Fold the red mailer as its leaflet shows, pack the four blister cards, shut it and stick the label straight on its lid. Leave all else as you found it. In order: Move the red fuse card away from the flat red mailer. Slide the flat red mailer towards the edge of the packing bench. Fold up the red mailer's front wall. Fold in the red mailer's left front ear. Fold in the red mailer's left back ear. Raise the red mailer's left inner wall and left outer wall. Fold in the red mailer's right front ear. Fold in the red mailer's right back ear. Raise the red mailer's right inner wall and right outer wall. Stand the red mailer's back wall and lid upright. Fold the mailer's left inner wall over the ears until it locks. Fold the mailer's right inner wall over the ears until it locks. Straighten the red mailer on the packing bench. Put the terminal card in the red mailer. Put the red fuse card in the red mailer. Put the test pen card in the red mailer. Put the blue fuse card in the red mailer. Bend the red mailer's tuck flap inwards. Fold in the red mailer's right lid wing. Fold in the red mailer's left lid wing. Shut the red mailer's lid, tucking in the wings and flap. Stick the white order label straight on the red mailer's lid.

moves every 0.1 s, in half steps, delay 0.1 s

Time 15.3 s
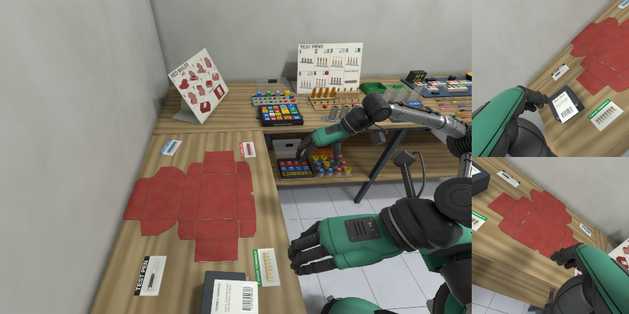C544 R565626374501600500401501510096t515488623i521606624m504606625r487607622l472604602e669601369 L540602289500600500599500490096t515512623i521394624m504394625r487393622l472396602e570580206

hold
R501496498 L503496499
R503486499e500498507 L503486499e493500503
R504476500e500492514 L504476500e490496505
R504466500501500503500e502480515 L504466500501500503500e494484506
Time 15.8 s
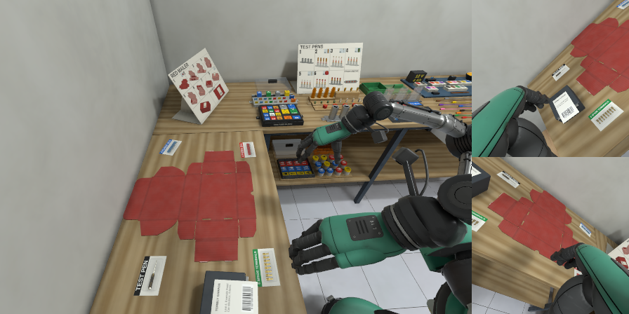C544 R565623374501600500401501510096t515488623i521606624m504606625r487607622l472604602e669601371 L541599289500600500599500490096t515512623i521394624m504394625r487393622l472396602e569580207

R503462499e502470515 L506460499e500476504
R503454499e498464515 L504454498e503472507
R501446498e495466516 L501448498e504470509
R498452499e496466514 L500454500e505470508
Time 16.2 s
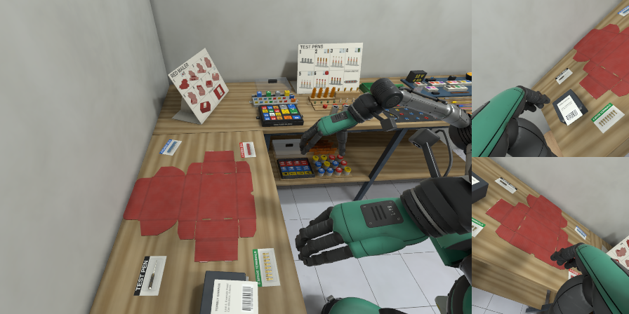C544 R566612374500600500401500510096t515488623i521606624m504606625r487607622l472604602e669594374 L542588289499600500599501490096t515512623i521394624m504394625r487393622l472396602e569574208

R500460500e500464512 L499460502e506468506
R500462500e501462510 L500462500e507466504
R500458500e501462510 L501460498e508466503
R501458498e499464509 L501460498e508466503
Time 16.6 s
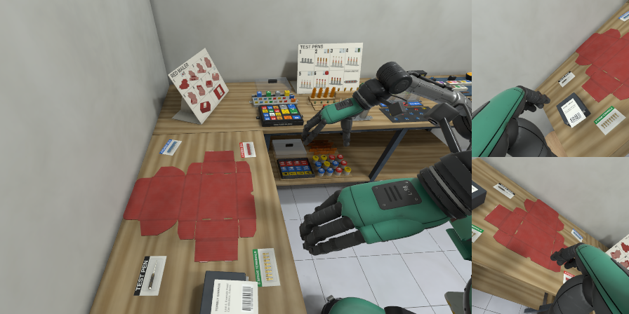C544 R566603374500600500400500510096t515488623i521606624m504606625r487607622l472604602e668586377 L542579289499600500599501490096t515512623i521394624m504394625r487393622l472396602e571567209

R500460500e500466507 L500462500e508466503
R500464500e500466507 L499464502e507468504
R500462500e499466509 L497460501e507468504
R498458499e497464508 L500458500e508464505
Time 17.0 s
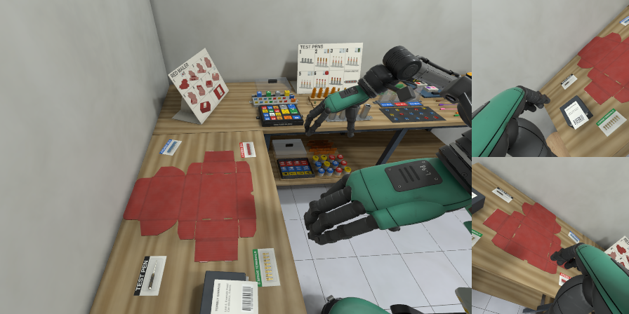C544 R566595374500600500401500510096t515488623i521606624m504606625r487607622l472604602e668578378 L541570289499600500599501490096t515512623i521394624m504394625r487393622l472396602e573559210

R500460500e499464506 L500460500e508466503
R500460500e499466506 L500460500e507468504
R500458500e496466507 L498458499e508466505
R498462499e496468507 L498464499e507468504
